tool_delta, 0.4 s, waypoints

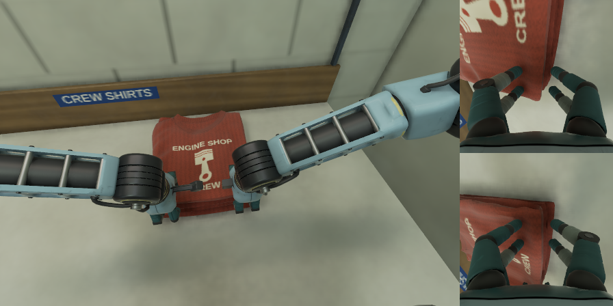R 30 492 304, -6 93 37, 15 37 -92, 42, tips 19 -29 131, 19 29 131, -19 29 131, -19 -30 131. L -151 491 277, -6 93 37, 14 37 -92, 42, tips 18 29 131, 19 -29 131, -19 -29 131, -19 30 131. Base. Head -9 49. Camera 577, 0 75 66, 100 0 0

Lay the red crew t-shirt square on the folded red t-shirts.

R499507497492500500499t500501500i500500500m500499500r500500500 L500508496493500500499t500500500i500500500m500500500r500499500 B500499500 E495502
